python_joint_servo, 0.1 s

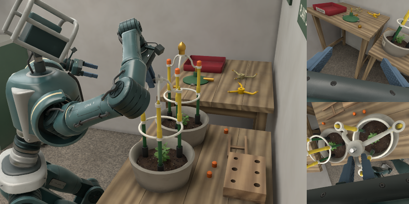R joints 134 53 -89 115 -68 100 111, 378 -204 392, 34 3 -94, -67 -69 -26, 16. L joints -18 30 70 142 -93 83 -18, 320 401 265, 91 -23 -35, -28 -96 -9, 110. Torso joints 259. Base. Camera -28 -1110 776, 37 83 -42, 90 -43 -4
right.servo_j([2.333, 0.928, -1.551, 2.010, -1.181, 1.753, 1.931])
right.gripper.move(0.016)
left.servo_j([-0.315, 0.519, 1.217, 2.487, -1.628, 1.442, -0.319])
left.gripper.move(0.110)
torso.move(0.259)
base.move(0.000, 0.000, 0.000)

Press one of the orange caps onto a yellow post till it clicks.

right.servo_j([2.351, 0.926, -1.525, 1.984, -1.153, 1.781, 1.884])
right.gripper.move(0.024)
